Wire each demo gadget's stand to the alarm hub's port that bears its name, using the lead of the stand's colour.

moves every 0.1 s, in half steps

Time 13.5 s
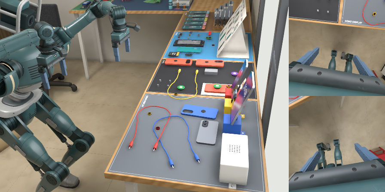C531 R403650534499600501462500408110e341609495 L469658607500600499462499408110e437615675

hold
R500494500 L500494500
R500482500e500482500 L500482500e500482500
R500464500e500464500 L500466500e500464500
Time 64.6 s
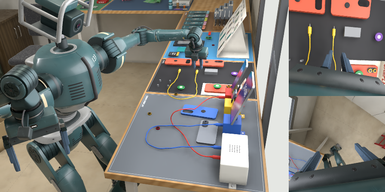C531 R432632394500600500410500456110e367611410 L565691628511595528593500462027e491647642

L510520591502478499500e485510505
L510522578502484499500
L508518556502490499500
L506512535502494499500
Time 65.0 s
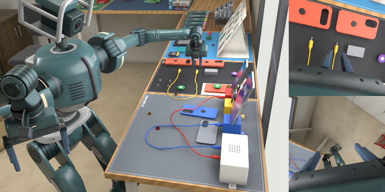C531 R432632395500600500410500456110e367611410 L566695643508595530596500472027e489648643

L503506519500496500500
L502504508500498500500
hold
hold
hold
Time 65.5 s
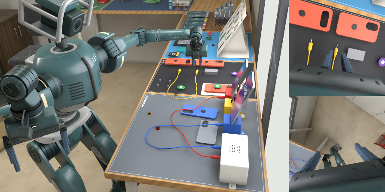C531 R432632394500600500410500456110e367611410 L567696646508595530597500474027e489648643

hold
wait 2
L499514503
L499530503
L499542503
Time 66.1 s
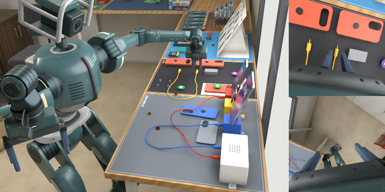C531 R432632394500600500410500456110e367611410 L567700646508595530597500474027e488648643

L499546503e502506499
L498536501
L500520500
L499510498
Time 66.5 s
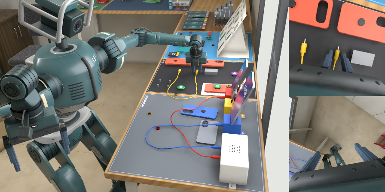C531 R432632394500600500410500456110e367611410 L567707646508595530597500474027e488649643

L499506498
hold
hold
L500502500500500500473
hold
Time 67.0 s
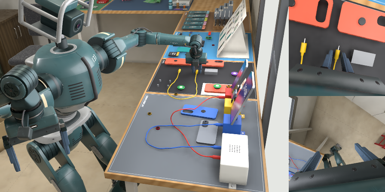C531 R432632394500600500410500456110e367611410 L566707646508595530597500474023e488649643

hold
hold
hold
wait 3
L502494499
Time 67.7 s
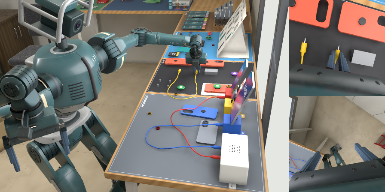C531 R432632394500600500410500456110e367611410 L566707646508595530597500474011e488649643

L502482495500504500500
L501464479500512500500
L500448460500522500500
L500438437500534500500e500502500
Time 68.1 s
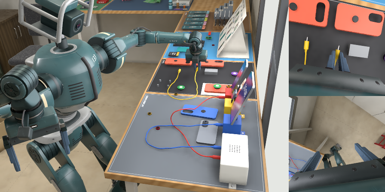C531 R432632394500600500410500456110e367611410 L567700641511595529594500465011e488648643

L500434420500544500500e505502497
L499434409500548500500e511496495
L498440403500552500500e517486494
L496450399500554500500e521486492
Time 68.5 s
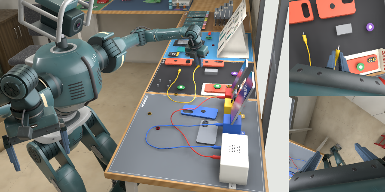C531 R432632394500600500410500456110e367611410 L567685622521595524575500434011e490647643

L494458395501554502500
L493462392498556501500
L489472389498556501500
L491484388500554500500
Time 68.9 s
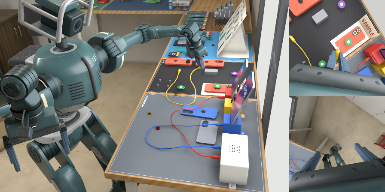C531 R432632394500600500410500456110e367611410 L565677597529595513540500408011e496643640

L493496389500552500500
L496512390498550501500
L496524390498550501500
L499532391498546501500
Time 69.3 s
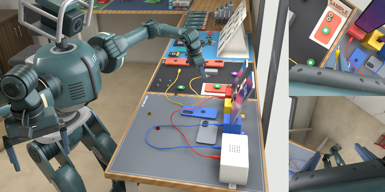C531 R432632394500600500410500456110e367611410 L565679573531595501502500400011e505635634

L500538393498540501500
L503544400500530500500e553464440
L509550406500520500500e552462434
L514552417497512499500
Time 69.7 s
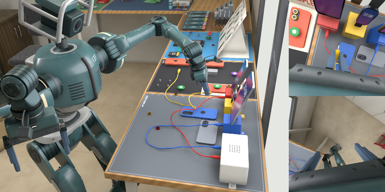C531 R432632394500600500410500456110e367611410 L566689550530595494477501403011e517627620

L515552432
L514544453500502500500
L514534470500502500500
L511522486
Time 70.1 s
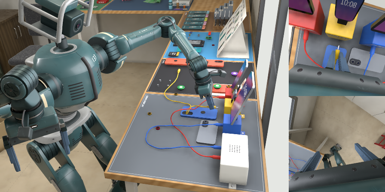C531 R432632394500600500410500456110e367611410 L569698538530595492474500403011e524626609

L505510497
L503504501
hold
hold
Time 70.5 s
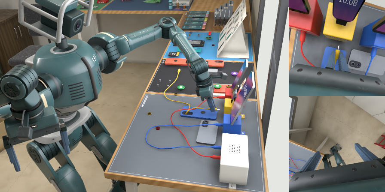C531 R432632394500600500410500456110e367611410 L570700537530595492474500403011e525626608

hold
hold
L505498506
L511496512
L514496511
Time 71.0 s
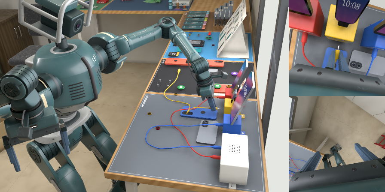C531 R432632394500600500410500456110e367611410 L571700539530595492474500403011e524626609

L513498504
L513500500
L514500497
L513500495
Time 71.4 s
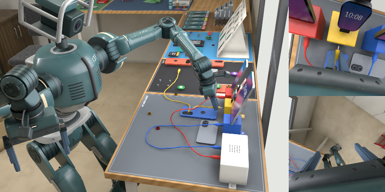C531 R432632394500600500410500456110e367611410 L573699539530595492474500403011e525626608

L512500496
L513500495
L518500495
L520500495
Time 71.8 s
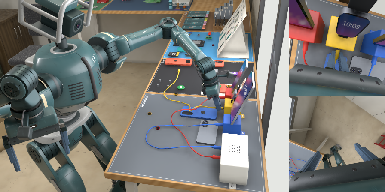C531 R432632394500600500410500456110e367611410 L576700538529595492474500403011e526626606

L520498495
L524500495
L526500494
hold
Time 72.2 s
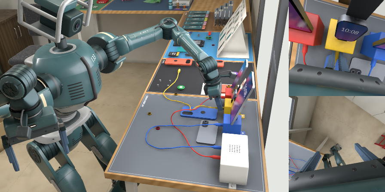C531 R431632395500600500410500456110e367611410 L578700538527596493474500403012e527626604

hold
L518498495
L510498497
L506498499
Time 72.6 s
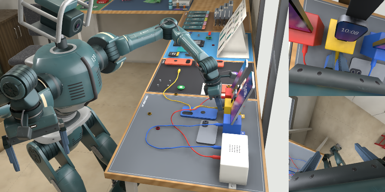C531 R432632395500600500410500456110e367611410 L578700538528596493474500403011e526627605

L502498499
hold
L502498499
hold
hold
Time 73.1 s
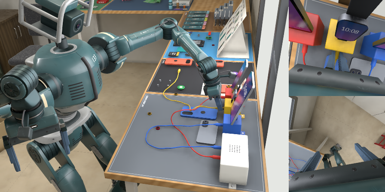C531 R432632394500600500410500456110e367611410 L578700538529595492474500403011e526627605

L502498499499500498516
hold
hold
hold
